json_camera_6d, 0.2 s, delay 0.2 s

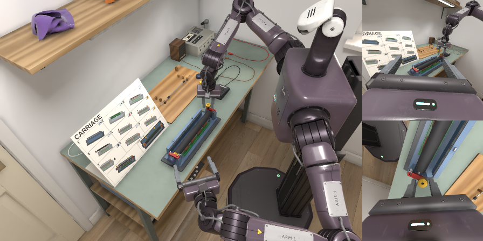R 138 -79 1317, 6 67 74, -100 0 8, 33. L 40 153 885, -24 -65 72, 97 -22 12, 110. Base. Camera 1032, -5 -66 -75
{"right": {"position": [0.138, -0.079, 1.317], "rotation": [-0.048, 0.745, -0.665, -0.997, 0.003, 0.076], "gripper": 0.033}, "left": {"position": [0.040, 0.153, 0.885], "rotation": [-0.082, -0.729, -0.680, 0.968, -0.222, 0.121], "gripper": 0.110}, "base": [0.000, 0.000, 0.000]}

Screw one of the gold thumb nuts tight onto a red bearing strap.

{"right": {"position": [0.138, -0.080, 1.317], "rotation": [0.118, 0.734, -0.669, -0.991, 0.127, -0.035], "gripper": 0.000}, "left": {"position": [0.040, 0.153, 0.885], "rotation": [-0.082, -0.729, -0.680, 0.968, -0.221, 0.121], "gripper": 0.110}, "base": [0.000, 0.000, 0.000]}
